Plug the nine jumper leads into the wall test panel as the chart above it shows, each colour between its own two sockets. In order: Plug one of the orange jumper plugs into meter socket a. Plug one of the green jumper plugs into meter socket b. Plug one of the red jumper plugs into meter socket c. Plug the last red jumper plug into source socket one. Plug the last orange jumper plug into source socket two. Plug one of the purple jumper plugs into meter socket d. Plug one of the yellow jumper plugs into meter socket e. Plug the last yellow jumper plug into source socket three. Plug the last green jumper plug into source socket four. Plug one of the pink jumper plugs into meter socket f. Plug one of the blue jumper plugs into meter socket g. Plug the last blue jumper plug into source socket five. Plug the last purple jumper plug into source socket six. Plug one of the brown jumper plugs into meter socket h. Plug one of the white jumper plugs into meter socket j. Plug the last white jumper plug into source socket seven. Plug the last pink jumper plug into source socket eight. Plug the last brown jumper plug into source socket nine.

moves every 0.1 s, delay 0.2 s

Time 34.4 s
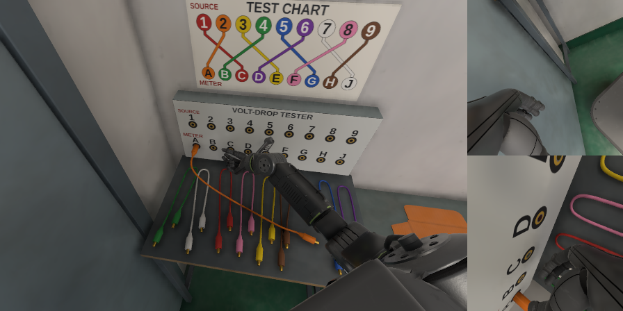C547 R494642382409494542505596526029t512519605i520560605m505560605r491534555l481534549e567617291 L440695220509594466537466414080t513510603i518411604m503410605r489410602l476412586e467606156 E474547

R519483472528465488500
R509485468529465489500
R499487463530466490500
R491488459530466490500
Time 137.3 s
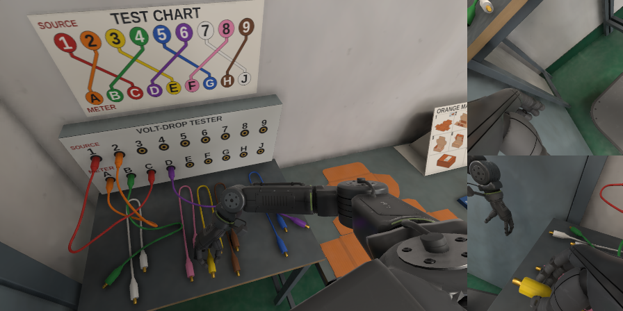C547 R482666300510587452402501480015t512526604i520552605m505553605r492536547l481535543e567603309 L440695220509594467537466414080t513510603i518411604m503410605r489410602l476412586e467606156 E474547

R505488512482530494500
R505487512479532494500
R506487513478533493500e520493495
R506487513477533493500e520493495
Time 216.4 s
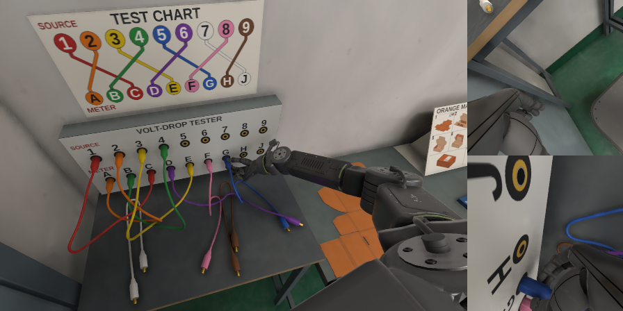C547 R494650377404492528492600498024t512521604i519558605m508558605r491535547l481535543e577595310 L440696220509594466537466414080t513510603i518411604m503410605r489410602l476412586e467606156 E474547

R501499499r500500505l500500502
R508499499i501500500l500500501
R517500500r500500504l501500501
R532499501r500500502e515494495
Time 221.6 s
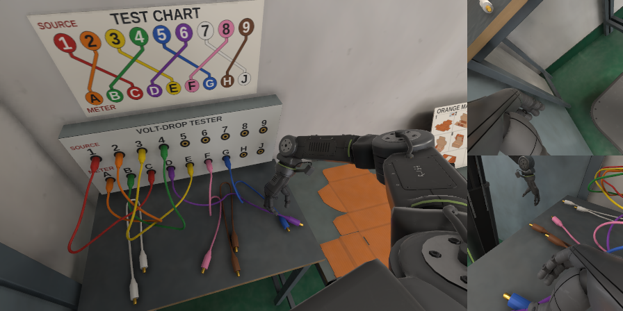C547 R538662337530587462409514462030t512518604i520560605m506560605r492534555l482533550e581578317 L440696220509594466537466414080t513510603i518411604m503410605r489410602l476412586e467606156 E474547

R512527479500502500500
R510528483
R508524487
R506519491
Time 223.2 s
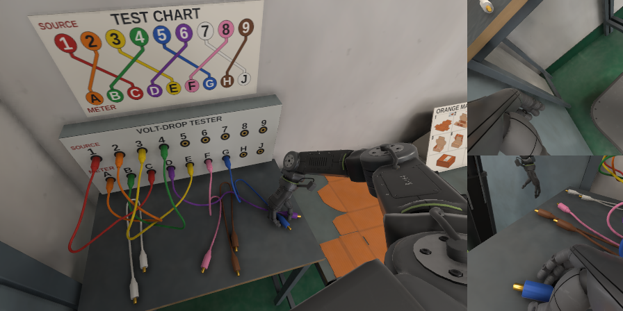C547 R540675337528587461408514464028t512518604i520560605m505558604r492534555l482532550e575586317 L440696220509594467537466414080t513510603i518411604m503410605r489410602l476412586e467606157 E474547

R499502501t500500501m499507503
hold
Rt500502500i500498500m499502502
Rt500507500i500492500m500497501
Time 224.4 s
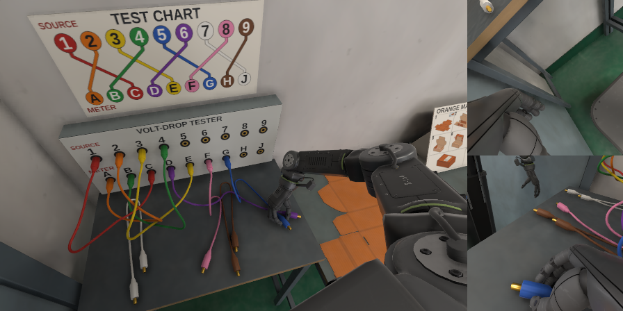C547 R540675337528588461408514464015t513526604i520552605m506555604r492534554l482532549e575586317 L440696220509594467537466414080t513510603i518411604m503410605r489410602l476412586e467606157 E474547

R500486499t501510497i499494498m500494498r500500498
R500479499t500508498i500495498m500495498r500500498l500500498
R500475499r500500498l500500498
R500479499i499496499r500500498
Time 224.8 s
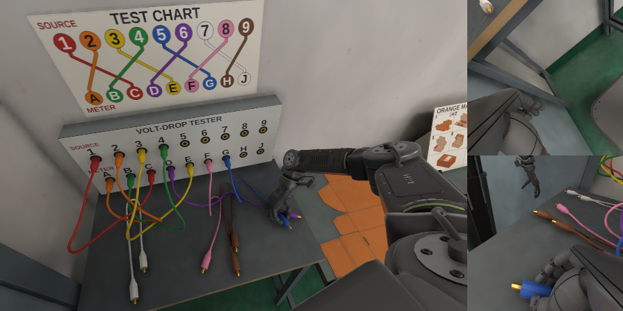C547 R540671336528588461408514464015t513526604i520552605m505555605r492534552l483532547e578583317 L440695220509594466537466414080t513510603i518411604m503410605r489410602l476412586e467606156 E474547

Rt501509498r500500498l500501498
Rt501511497i499495499m500494498r500500498
Rt501512496i499494498m500493497r500501498
Rt501513496l500501499
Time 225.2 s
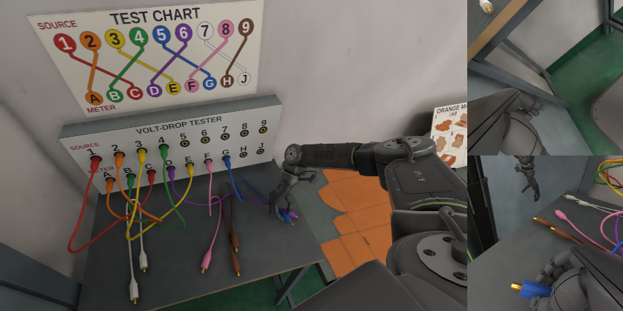C547 R540667337529588461408514464015t512525604i520552605m505555605r492533549l482533544e580581317 L440696220509594466537466414080t513510603i518411604m503410605r489410602l476412586e467606156 E474547

Ri499493498m499492497
Rt501513496r500501499
R497498497t502516495i499492497m499490496l500501499
R488495492t503523491i498488495m500487494
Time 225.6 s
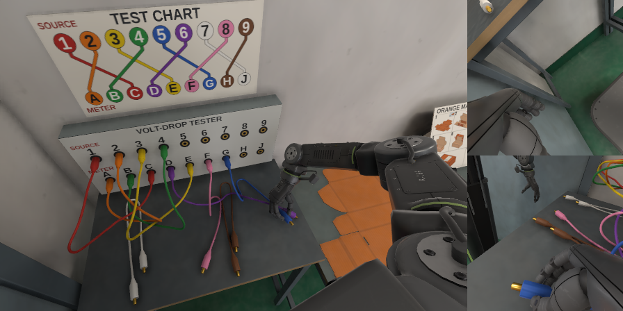C547 R540666337529587461408514464015t512526604i520551605m505554605r492535548l482534543e580581317 L440696220509594466537466414080t513510603i518411604m503410605r489410602l476412586e467606156 E474547

R476490484t503524490r499501499e503492501
R461484472t503525490e503490502
R450478461500501500500e503489503
R442474452500503500500e502490503
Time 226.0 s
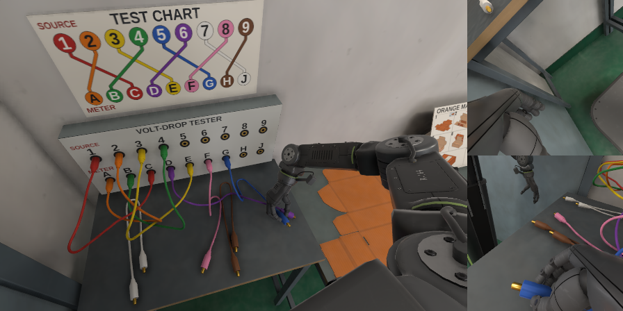C547 R534664333529587461408514464013t513526604i520550605m506554605r491536547l482535543e581579317 L440695220509594466537466414080t513510603i518411604m503410605r489410602l476412586e467606156 E474547

R440472448499508500500e501492503
R444474448496518500500e504493500
R450476452494528500500
R455478453492536501500
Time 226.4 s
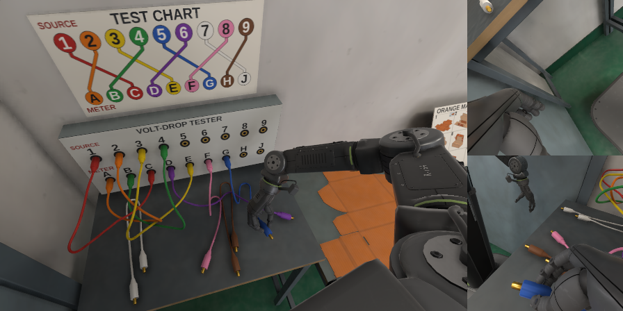C547 R517657319527587459406515470013t513526604i520550605m506554605r491536547l482535543e581576318 L440695220509594466537466414080t513510603i518411604m503410605r489410602l476412586e467606156 E474547

R458478454490539501500
R459478453489541501500
R460478453487541502500
R462478455486541502500
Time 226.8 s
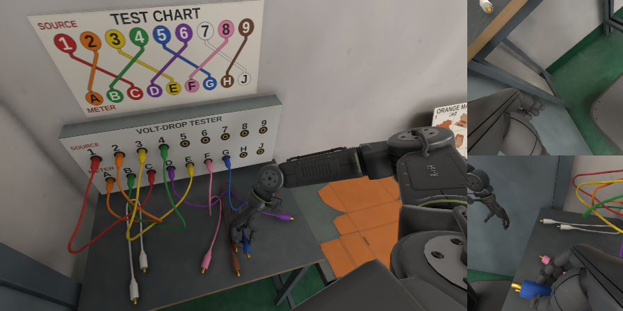C547 R503651305509583445401515507013t513526604i520551605m506554605r491536547l482535543e585575316 L440696220509594466537466414080t513510603i518411604m503410605r489410602l476412586e467606156 E474547

R465478458485540504500
R469477462484539505500
R474478467483539506500
R480479474482538506500
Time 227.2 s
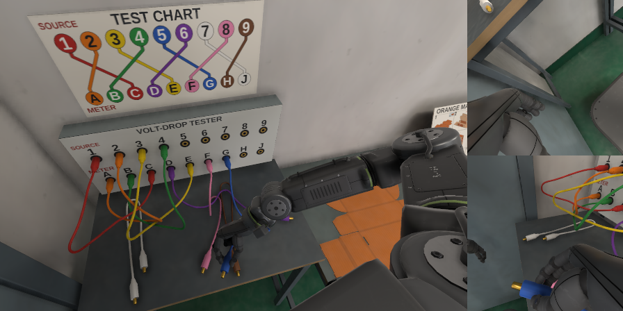C547 R491644292482575436412517545013t513526604i520551605m506553604r491536547l482535543e587576314 L440696220509594466537466414080t513510603i518411604m503410605r489410602l476412586e467606156 E474547

R486480482482539506500
R492481491481538507500t501524490m499487494
R498483498481538507500
R505484506480537508500
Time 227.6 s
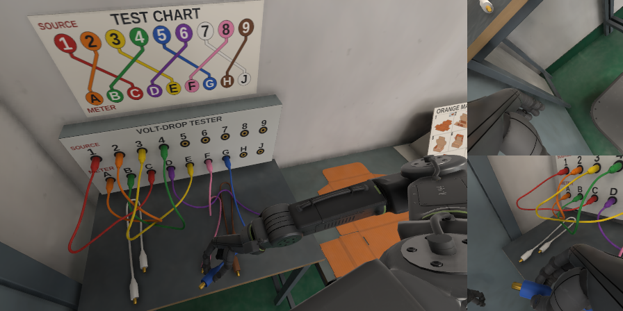C547 R485638285452560436434524572013t513526604i520550605m506553604r491536547l482535543e593586304 L440696220509594467537466414080t513510603i518411604m503410605r489410602l476412586e467606157 E474547

R511485513479537508500
R517485521478536509500
R522486528478535510500e526489470
R523485534477534510500e523486474
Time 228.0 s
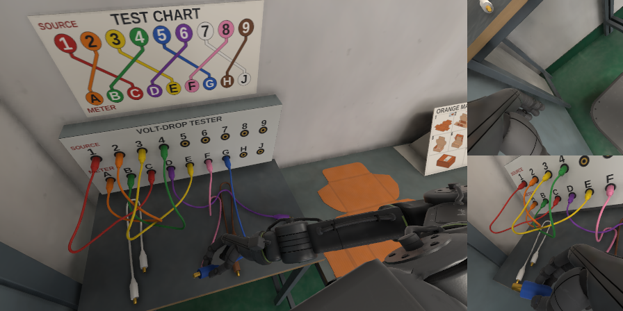C547 R486632288425542449463537585013t512526604i519550604m505554605r491536547l482535543e601588293 L440696220509594467537466414080t513510603i518411604m503410605r489410602l476412586e467606157 E474547

R522483538476533511500e520489473
R518480542475532512500e515496472
R514477546475532512500e510505471
R509473551474531513500e503513475
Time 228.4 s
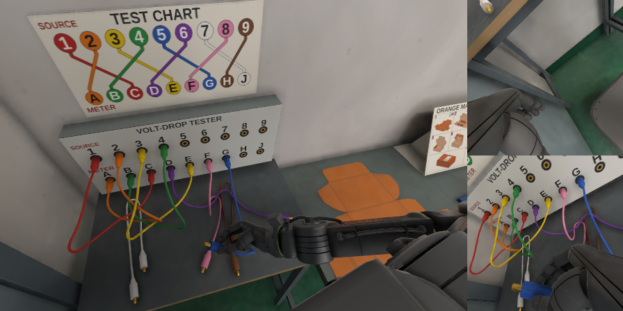C547 R492626300407522470487556582013t512526604i519550604m505554605r491536547l482535543e607584285 L440695220509594467537466414080t513510603i518411604m503410605r489410602l476412586e467606157 E474547

R504469556473530513500e495522481
R497464563471528513500e483535490
R489461567470526514500e468550498
R481462568468524514500e449563507
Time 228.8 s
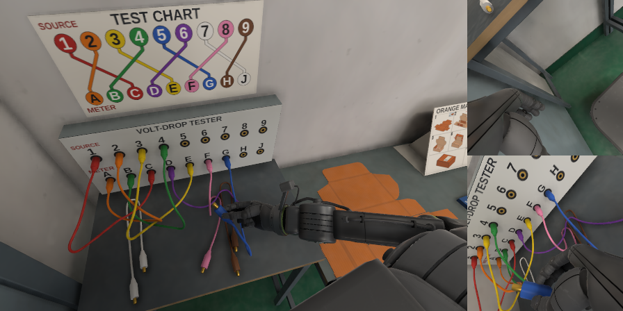C547 R494616317400504497501576565013t512526604i519550604m505554605r491536547l482535543e607589279 L440696220509594467537466414080t513510603i518411604m503410605r489410602l476412586e467606157 E474547

R475468565466521514500e431568514
R467482556464518512500e419563519
R461498547462514510500e412554520
R455518536461511507500e416540521
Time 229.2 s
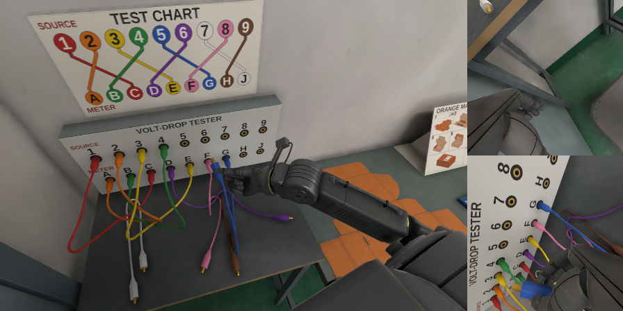C547 R488606339403494522502594534013t512526604i519550604m505554605r491536547l482535543e590608282 L440695220509594467537466414080t513510603i518411604m503410605r489410602l476412586e467606157 E474547

R453533528460508504500e427525523
R455539526463506501500t503524490i499490497e442509529
R461538528468504499500e452499531
R469532530478503498500
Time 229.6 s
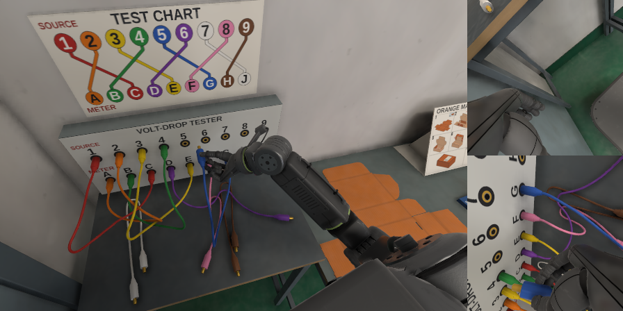C547 R475613350406499534497600493013t512526604i520550605m505554605r491536547l482535543e566618289 L440696220509594467537466414080t513510603i518411604m503410605r489410602l476412586e468606156 E474547

R477525530
R487516522
hold
R499504505
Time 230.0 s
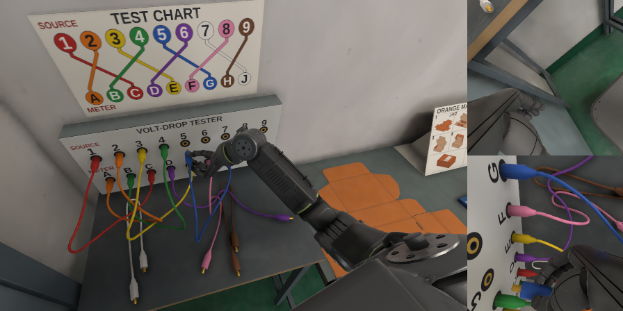C547 R466622359406507535497597474013t512526604i520550605m505554605r491536547l482535543e556617296 L440696220509594466537466414080t513510603i518411604m503410605r489410602l476412586e468606156 E474547

Rt503521492i498492497m499488494
Rt503517495i498494498m499490496r500501500
hold
hold
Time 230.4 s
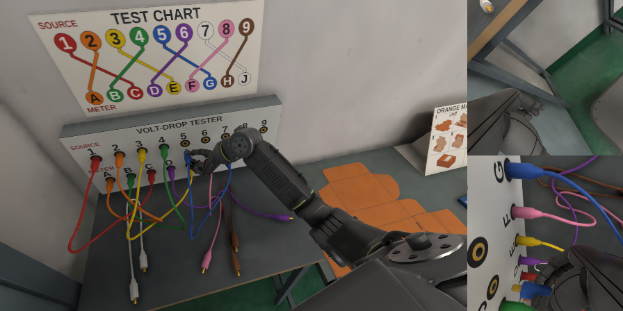C547 R466623360407507535498597474013t512526604i520550605m505554605r491536547l482535543e554616297 L440696220509594467537466414080t513510603i518411604m503410605r489410602l476412586e467606156 E474547

R500499499
hold
R500499500502500500500
R500500502504500501500
R499500504506499502500t501517494
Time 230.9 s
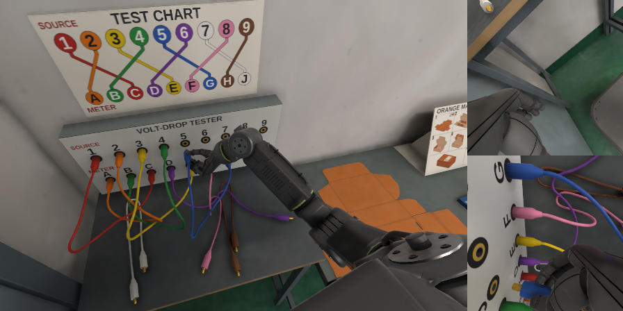C547 R466623360407507535498597475014t513526605i519550605m505554605r491536547l482535543e555616297 L440696220509594467537466414080t513510603i518411604m503410605r489410602l476412586e467606156 E474547

R499501505507499502500
R499501505507499502500
R499501504507500502500
R499500503
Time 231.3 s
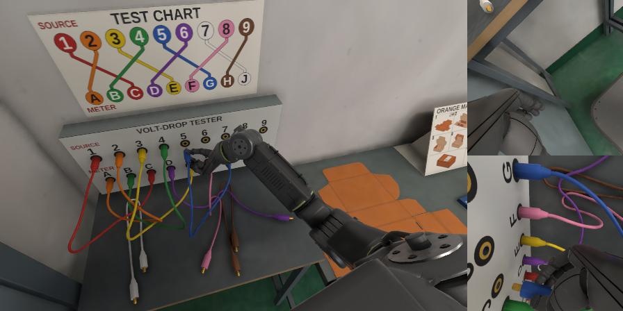C547 R465624362406503535496598481014t513526605i519551605m505554605r491536547l482535543e555617297 L440696220509594467537466414080t513510603i518411604m503410605r489410602l476412586e467606156 E474547

hold
R500499500
hold
hold
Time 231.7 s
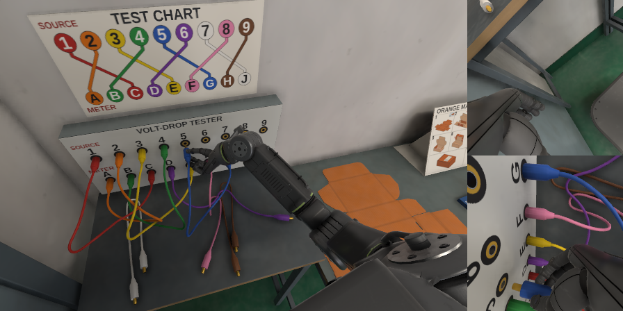C547 R465624363406501535495599485014t513526605i519551605m505554605r491536547l482535543e555617296 L440696220509594467537466414080t513510603i518411604m503410605r489410602l476412586e467606156 E474547

Rt500517494
hold
hold
R501499499
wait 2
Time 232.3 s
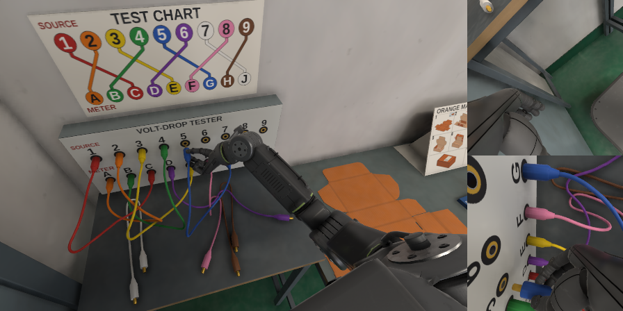C547 R465624363406501535495599485014t512526604i519550605m505554605r491536547l482535543e555617296 L440696220509594467537466414080t513510603i518411604m503410605r489410602l476412586e467606156 E474547

hold
R499499503
R497499506
R497499508499499500500
R497499508
R498499507
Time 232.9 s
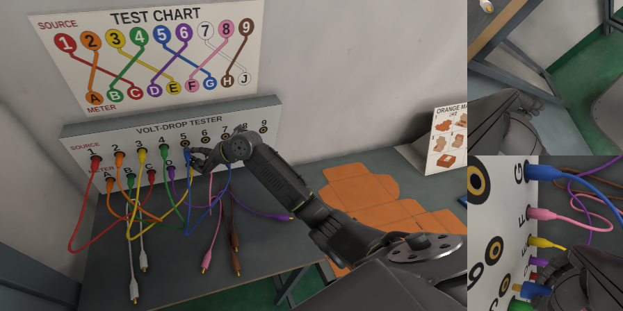C547 R465624364406501535495599485014t512526604i519550605m505554605r491536547l482535543e554617297 L440696220509594467537466414080t513510603i518411604m503410605r489410602l476412586e467606156 E474547

R498499507
R498499506
R498500506
R499499504
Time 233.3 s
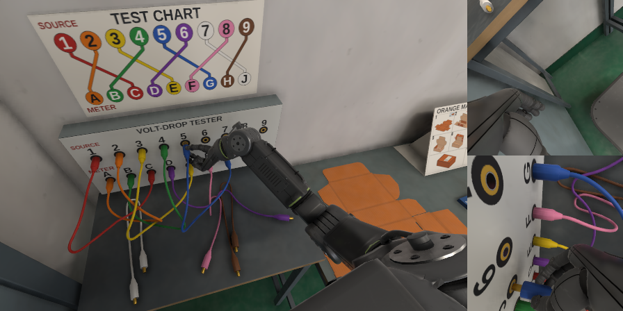C547 R464624367406501534495599484014t512526604i519550605m505554605r491536547l482535543e552616299 L440696220509594467537466414080t513510603i518411604m503410605r489410602l476412586e467606156 E474547

hold
Rt501519493i499492497m500488495
Rt502521491i499490496m500487494
Rt502524490i499489496m500486493
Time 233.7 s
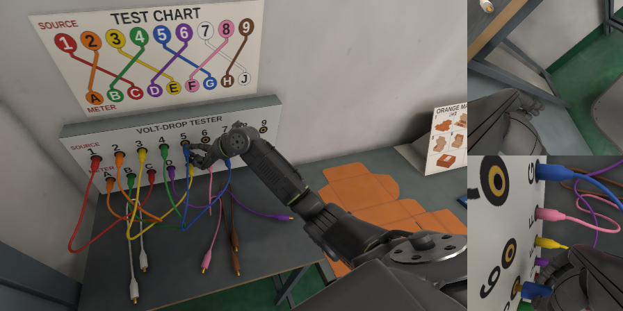C547 R464624368406501534495599484013t511526604i519550605m505554605r491536547l482535543e552615300 L440696220509594467537466414080t513510603i518411604m503410605r489410602l476412586e467606157 E474547

hold
R499499502t503527488i498488495m499484492
R498499505t505534482i497485493m499481490
R496499508t506535481i497484493m500480489
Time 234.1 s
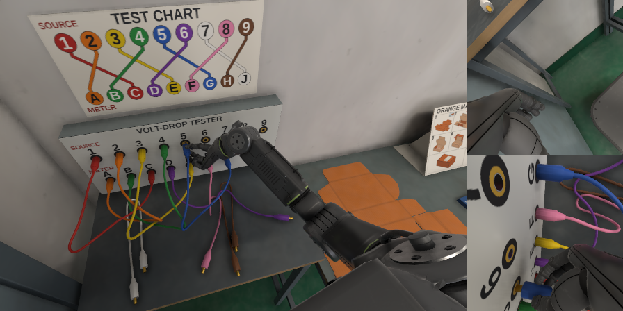C547 R464624368406501534495599484012t511527604i520549605m504554605r491536547l482535543e551615300 L440696220509594467537466414080t513510603i518411604m503410605r489410602l476412586e467606157 E474547

R495499511t506536480i496484493m500478488
R495499513
R495499514501501500500t507535481
R494499514t510534482m500479489
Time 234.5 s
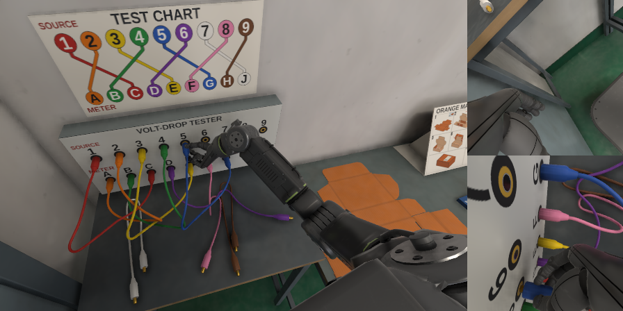C547 R463624370406501534495599484011t508528604i517549604m504554605r491536547l482535543e550614302 L440696220509594467537466414080t513510603i518411604m503410605r489410602l476412586e467606157 E474547

R494499514
R493499514t511534481i501483492m500481491
R494499512
hold
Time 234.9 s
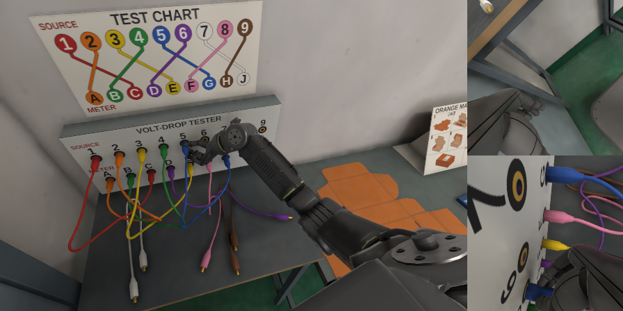C547 R462624373406501534495599484011t506528603i515549604m504554605r491536547l482535543e548614304 L440695221509594467537466414080t513510603i518411604m503410605r489410602l476412586e467606158 E474547

R495499505
R497500499t512535481i502481492m500480490
R498500495
R498500491
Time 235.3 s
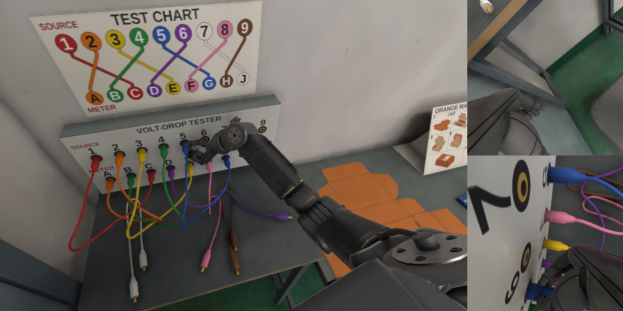C547 R462624373406501535495599484011t505529603i514550604m503554605r491536547l482535543e548614304 L440696221509594467537466414080t513510603i518411604m503410605r489410602l476412586e467606158 E474547

R498500490
hold
Rt510537479
Rt509536480i503483493
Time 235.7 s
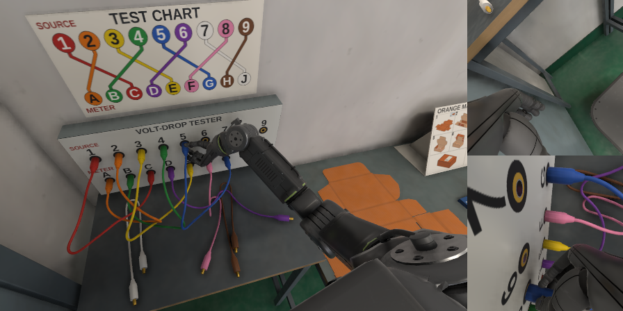C547 R463624371407501536495599485011t507527604i514549604m499553605r491536547l482535543e550615300 L440695219509594466537465414080t513510603i518411604m503410605r489410602l476412586e467606156 E474547

hold
Rt508535482i502484494m505482491
Rt504527488i499489495m504486493
Rt500509497i498496498m500495498
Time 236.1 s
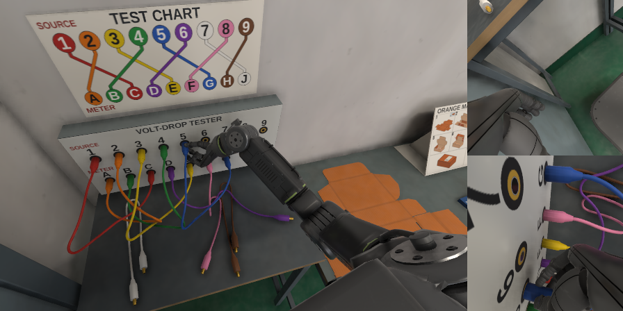C547 R463624370407501535495599485011t509527604i520548605m503554605r491536547l482535543e550615300 L440695220509594466537466414080t513510603i518411604m503410605r489410602l476412586e467606156 E474547

Rt498499500i496501500m492500500
Rt498499500i498501500m495500499
Rt499499499i499502500m497501499
Rt499499499i499503500m499502499
